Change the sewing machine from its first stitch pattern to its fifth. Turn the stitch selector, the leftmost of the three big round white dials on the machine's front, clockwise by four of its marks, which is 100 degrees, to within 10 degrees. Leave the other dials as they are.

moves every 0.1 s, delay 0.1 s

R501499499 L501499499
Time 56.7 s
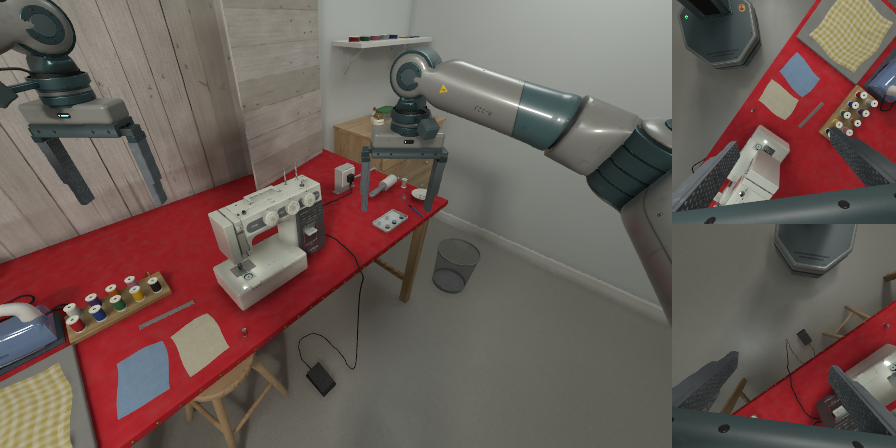C536 R532586380500600500400500502128e598537329 L400570362500600500400500502128e363498284

R501499498500501502500
R500499498499502505500
R498499498497504510500
R496498498495506515500
R495499498494508519500
R494498498494509521500
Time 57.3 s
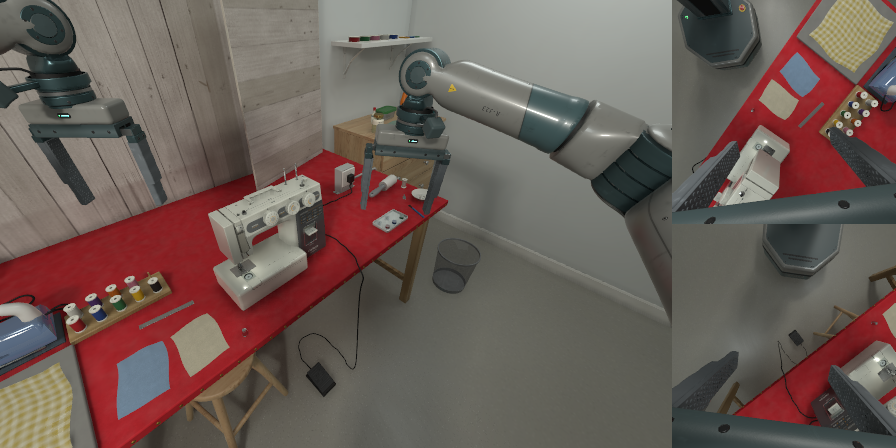C536 R531586380491600497401491506128e601540329 L400570362500600500400500502128e363498284

R492499498494510522500
R491499498493510522500
R490500498493510522500
R489500499493509522500
R488500500494509522500
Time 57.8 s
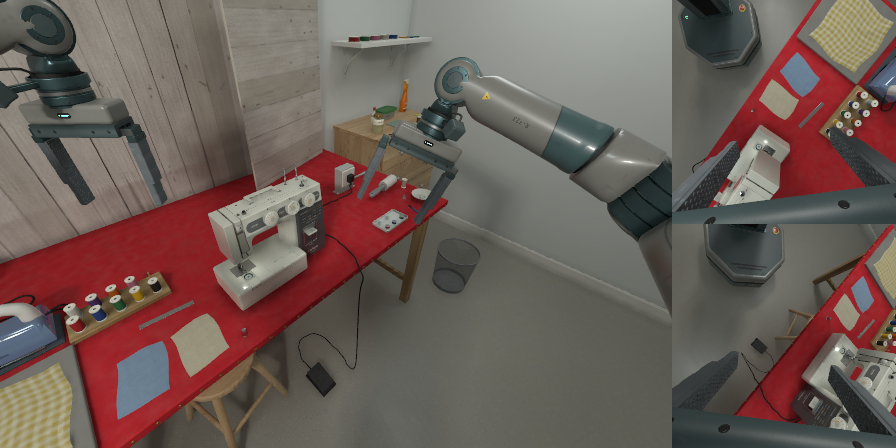C536 R527586379460591492410463521128e609550325 L400570362500600500400500502128e363498284

R487500500494510522500
R486500500494510521500
R485501500493510521500
R485502501493510521500
R484503502493510521500
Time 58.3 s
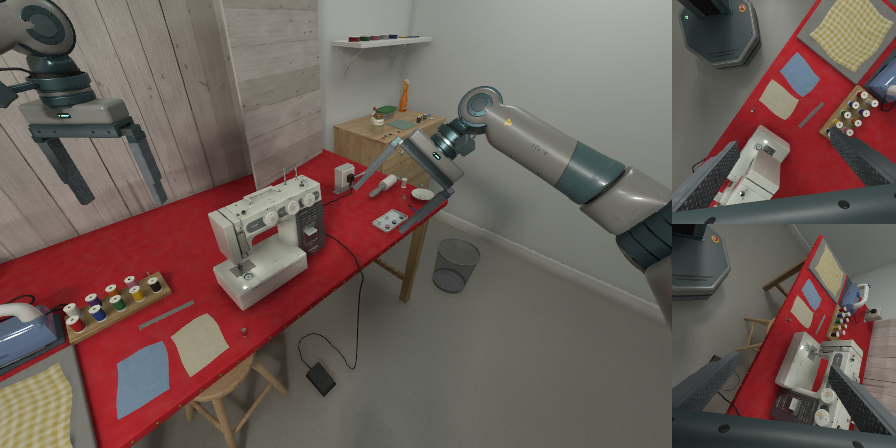C536 R521587380433574492430440538128e616562321 L400570362500600500400500502128e363498284

R483503502494511521500
R482503503494511521500
R481504503493511521500e506536487
R480505504493512521500
R479506504493512521500
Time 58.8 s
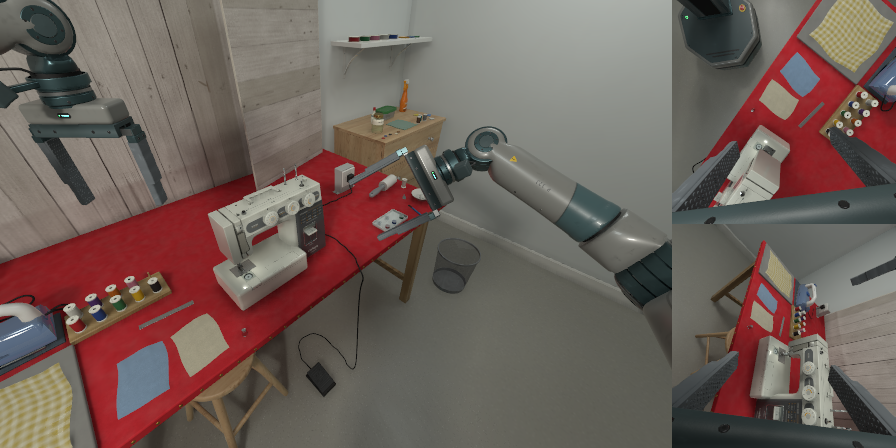C536 R513588381413549498457427553128e620577316 L400570362500600500400500502128e363498284

R478507505493512520500
R477508505492512520500
R475509506492513520500
R473511507492514519500
R472512508492514518500
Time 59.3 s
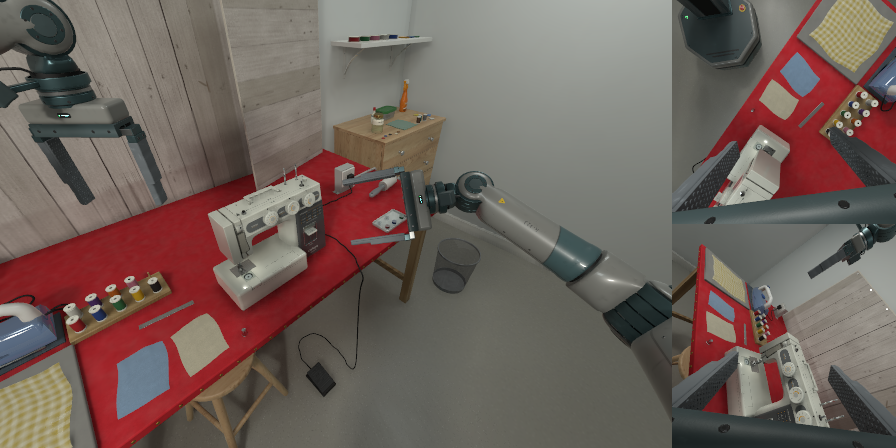C536 R504592384403522510490426566128e620593310 L400570362500600500400500502128e363498284

R470513509491515517500
R468516510490515517485
R465517511490516516500
R464520513489517514472
R463520514489517511500
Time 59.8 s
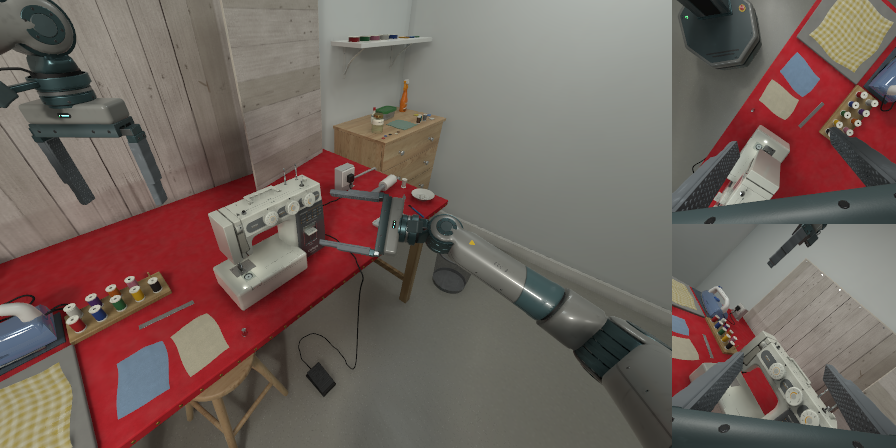C536 R491598389405500530523437574113e612610306 L400570362500600500400500502128e363498284

R464520513488516509485
R467518513489514507500
R471516512490513505485
R473515514489512503500e482461534
R473515515488513502500e475456537
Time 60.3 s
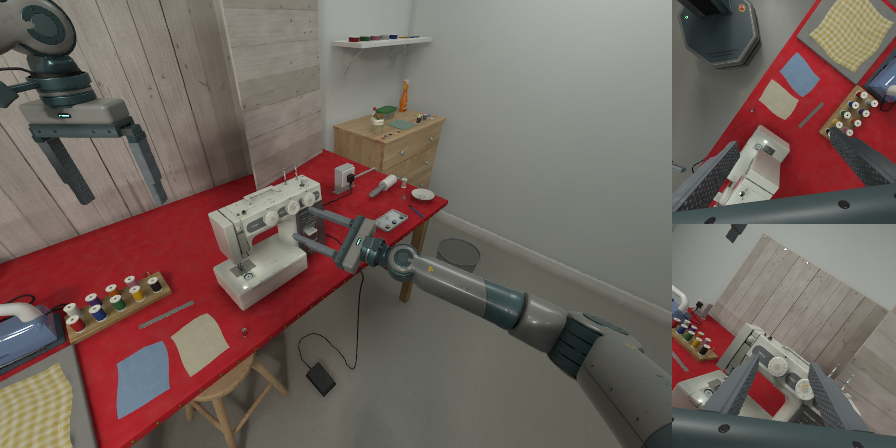C536 R476607395414495551547454575068e604609312 L400570362500600500400500502128e363498284

R473516518486514500500e467456537
R473516520485515499500
R479512518486514498500
R486508514490511498500
R494503508494507499500
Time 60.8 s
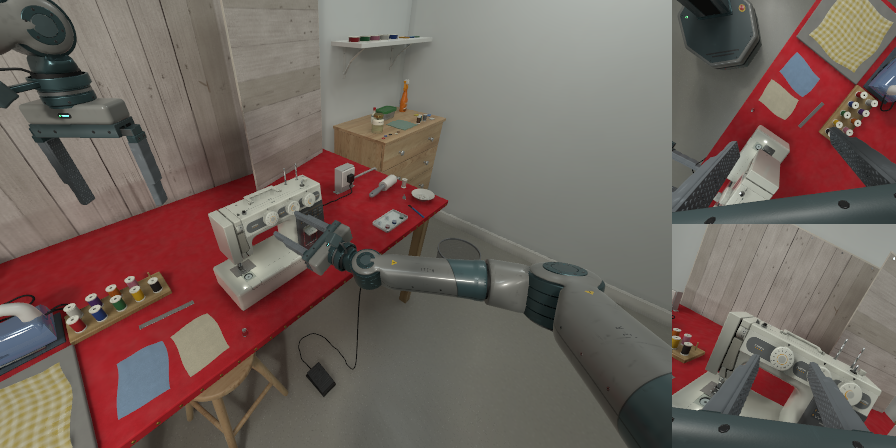C536 R464613403426505567562469572068e592593326 L400570362500600500400500502128e363498284

R498501503497503499500 L502498498
hold
hold
hold
R501499499
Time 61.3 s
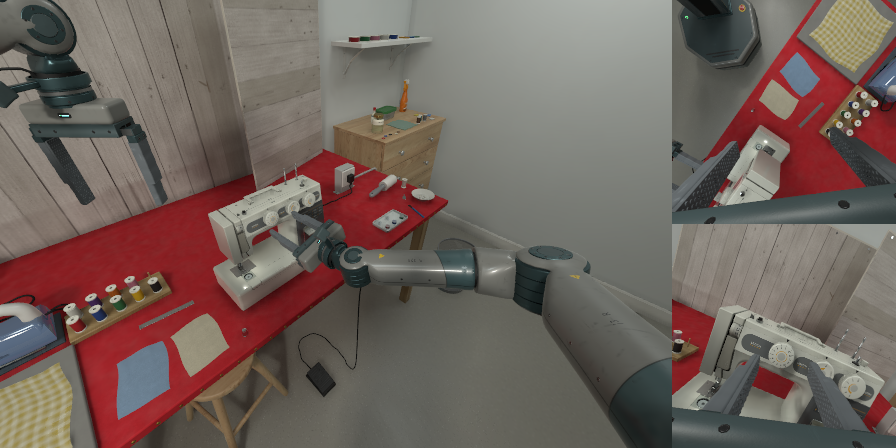C536 R462615405430509571566472570068e588588329 L400570362500600500400500502128e363498284

hold
hold
R503498498
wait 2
R501498498
hold
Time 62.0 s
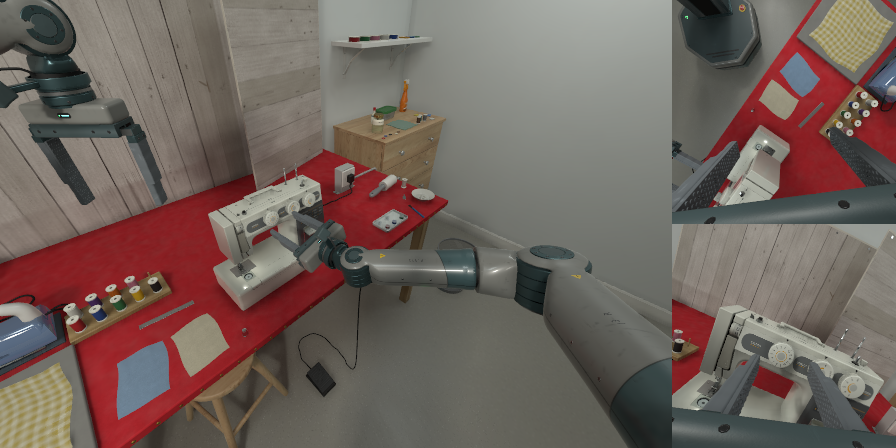C536 R462614405430510570566472570068e588588329 L400570362500600500400500502128e363498284

hold
R500499500
R493500505
R485502510
R479503515
R477504518
R481503517
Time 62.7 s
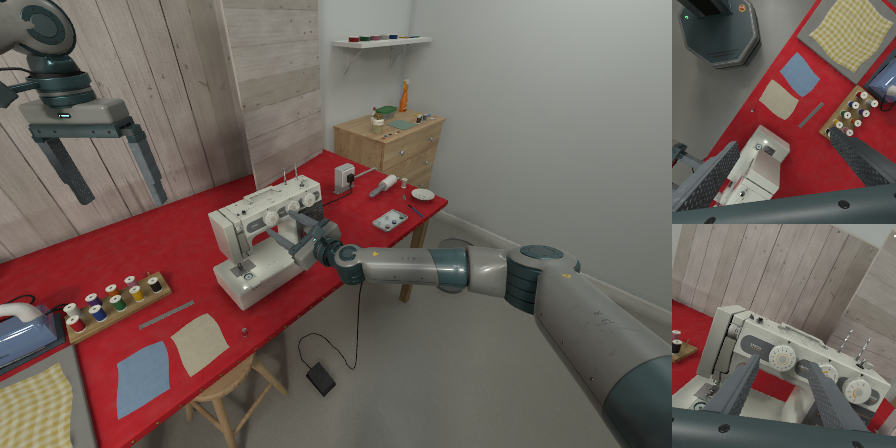C536 R458615408430509570566472570068e583589330 L400570362500600500400500502128e363498284

R485501513
R492500508
R496499504
hold
hold
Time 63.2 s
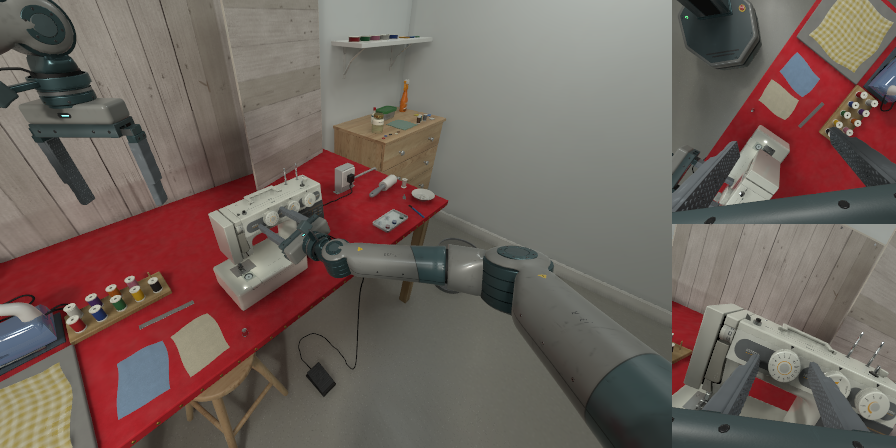C537 R452616413430510570566472570068e576590331 L400570362500600500400500502128e364498284

hold
R501498499500500500464
hold
hold
hold
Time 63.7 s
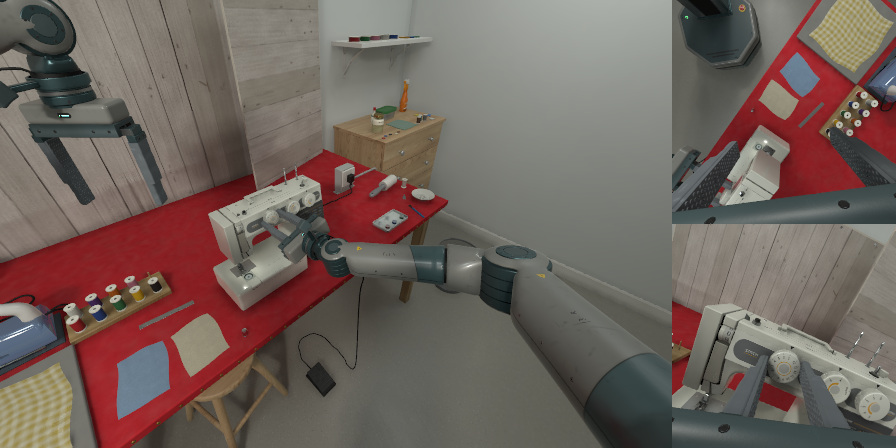C537 R452616414430510571566472570045e575590331 L400570362500600500400500502128e364498284

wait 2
R500499498495501505500
R500499498488501512500
R500499498477503523500
R500499498467504533500
R500499498459506541500
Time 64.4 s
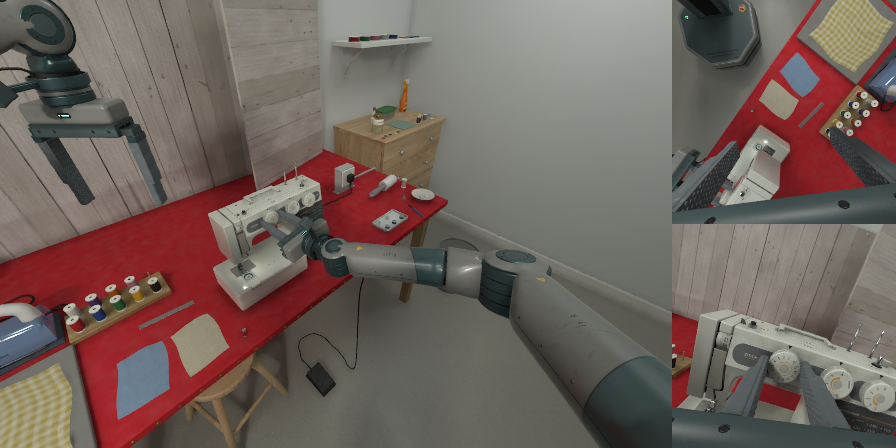C536 R452616414430510571570488571045e575593330 L400570362500600500400500502128e363498284

R500499498455506545500
R500499498454507547500
R500499498454507547500
R500499498454506546500
R500499498457506543500
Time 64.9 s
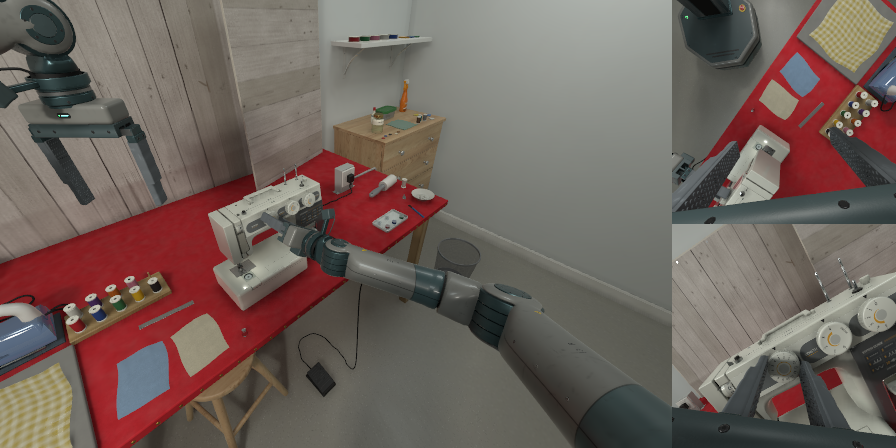C537 R452616414430509571555569546045e573609323 L400570362500600500400500502128e363498284

R500499498465504535500
R500499498475503525500
R500499498486501515500
hold
hold
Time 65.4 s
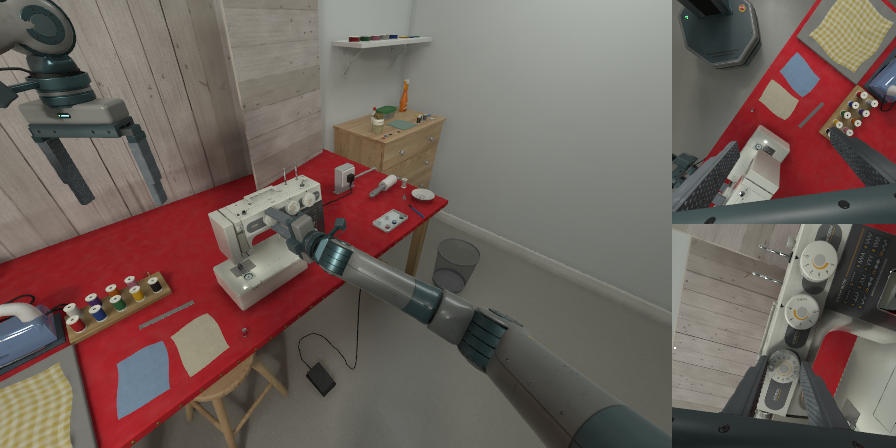C537 R452616414430510571516599502045e570618318 L400570362500600500400500502128e363498284

R500499498500500501500
hold
hold
hold
R501498498500500500523
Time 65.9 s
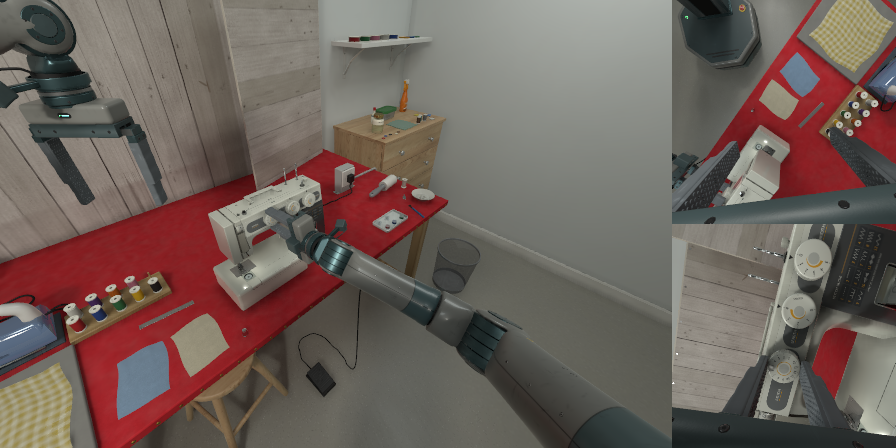C536 R452616414430510571514599500045e569618318 L400570362500600500400500502128e363498284

R503498497
R508497493
R515497487
R527495475
R538494464
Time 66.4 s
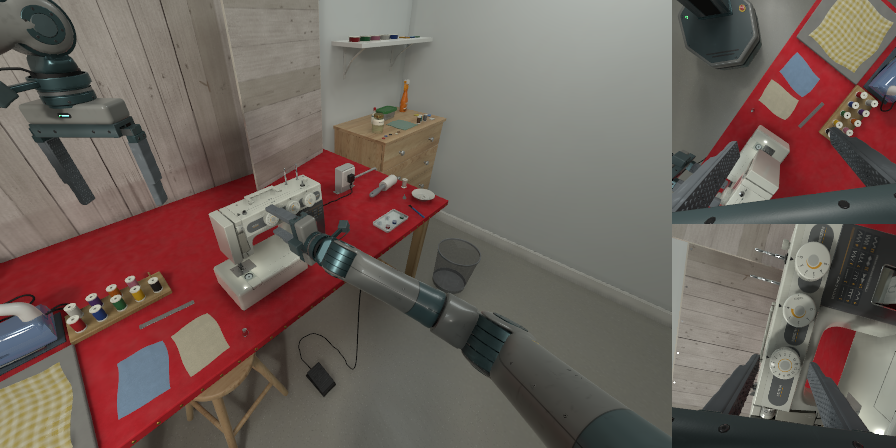C536 R455616411430510571514599500068e572619317 L400570362500600500400500502128e364498284

R544492456
R545493455
R537494463
R527496473
R514497485
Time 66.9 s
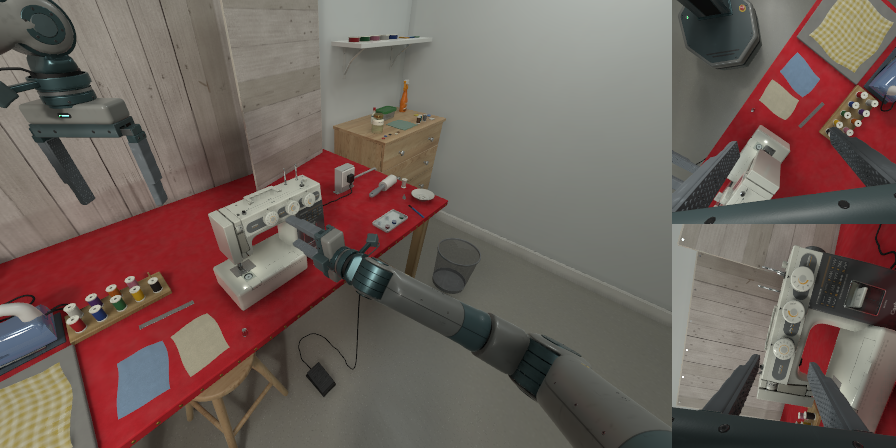C536 R471614395430510571514599500068e590623309 L400570362500600500400500502128e363498285

hold
hold
hold
hold
hold
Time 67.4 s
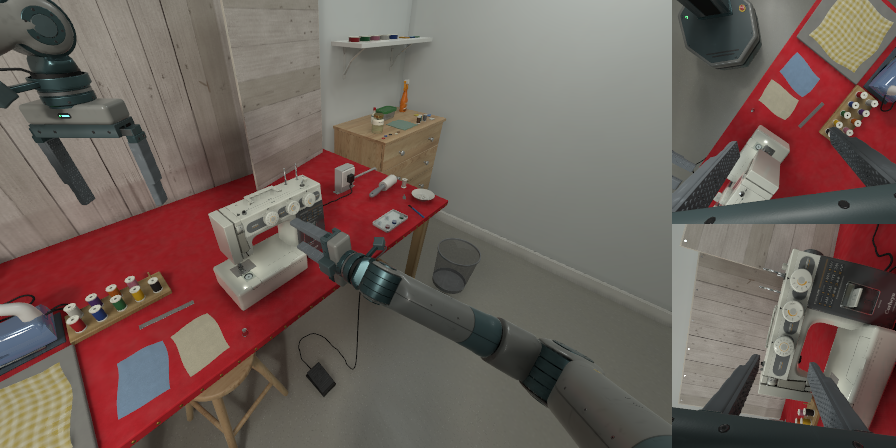C536 R473613392430510571514599500068e595624306 L400570362500600500400500502128e363498284

hold
hold
hold
hold
hold
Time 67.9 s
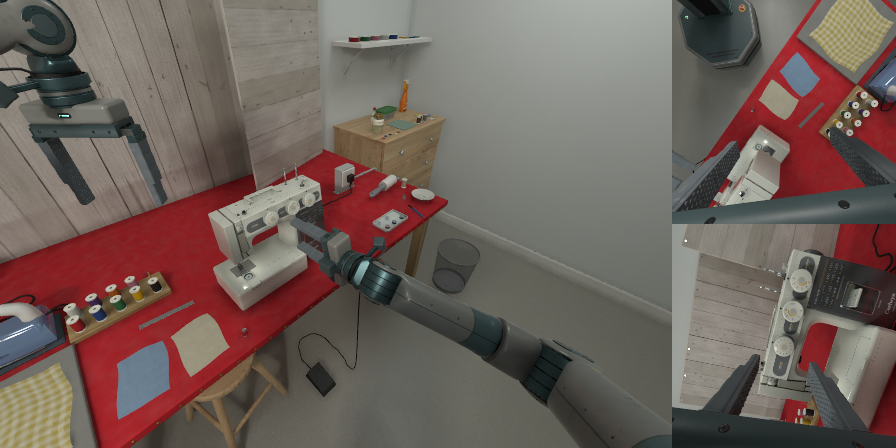C536 R473613393430510571514599500068e595623306 L400570362500600500400500502128e363498284

done
